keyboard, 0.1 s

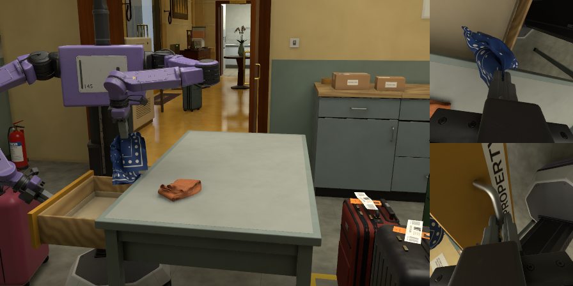R -619 633 1479, 76 63 12, -64 76 11, 10. L -347 375 1540, 2 97 25, 1 -25 97, 2. Base. Camera 682, 0 26 97, 100 0 0

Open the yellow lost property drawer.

R> x10 L> a6 f1 k1 q4 l1 x2
